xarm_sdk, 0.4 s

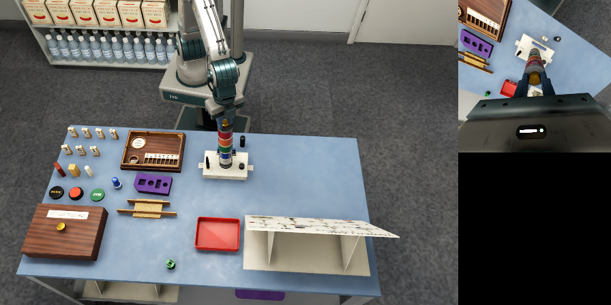R 424 222 287, 0 0 -100, -68 73 0, 25. Base. Camera 1119 402 1234, -52 -12 -84, -23 97 0
arm.set_servo_cartesian([424.0, 222.1, 286.7, -180.0, 0.1, -137.2])
arm.set_gripper_position(192)
base.move(0.0, 0.0, 0.0)

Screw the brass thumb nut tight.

arm.set_servo_cartesian([424.6, 223.1, 286.6, -180.0, 0.0, -137.9])
arm.set_gripper_position(283)
base.move(0.1, 0.0, 0.0)
